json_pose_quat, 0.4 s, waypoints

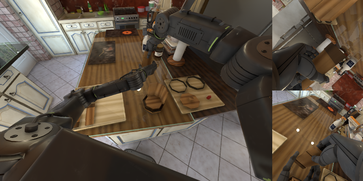R 608 109 313, -20 8 -98, 89 43 -15, 3, tips 13 29 104, 19 46 105, 6 45 105, -8 34 50, -18 33 45. L 589 108 256, 90 42 -14, -39 90 18, 64, tips 13 0 105, 19 -76 105, 2 -76 105, -11 -77 103, -24 -73 91. Base. Head 18 52. Camera 127 24 610, 58 19 -79, 31 -95 0
{"right": {"position": [0.608, 0.109, 0.313], "rotation": [0.108, -0.533, -0.839, 0.021], "gripper": 0.003, "thumb": [0.013, 0.029, 0.104], "index": [0.019, 0.046, 0.105], "middle": [0.006, 0.045, 0.105], "ring": [-0.008, 0.034, 0.050], "little": [-0.018, 0.033, 0.045]}, "left": {"position": [0.589, 0.108, 0.256], "rotation": [0.623, -0.098, 0.750, 0.199], "gripper": 0.064, "thumb": [0.013, 0.000, 0.105], "index": [0.019, -0.076, 0.105], "middle": [0.002, -0.076, 0.105], "ring": [-0.011, -0.077, 0.103], "little": [-0.024, -0.073, 0.091]}, "base": [0.000, 0.000, 0.000], "head": [0.312, 0.909]}

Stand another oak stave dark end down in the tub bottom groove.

{"right": {"gripper": 0.000, "thumb": [0.014, 0.041, 0.100], "index": [0.018, 0.040, 0.103], "middle": [0.005, 0.040, 0.103], "ring": [-0.009, 0.035, 0.048], "little": [-0.018, 0.034, 0.043]}, "left": {"position": [0.575, 0.102, 0.259], "rotation": [0.619, -0.099, 0.754, 0.196], "gripper": 0.068, "thumb": [0.013, 0.002, 0.105], "index": [0.018, -0.079, 0.105], "middle": [0.003, -0.079, 0.105], "ring": [-0.011, -0.080, 0.102], "little": [-0.024, -0.081, 0.090]}, "head": [0.311, 0.907]}
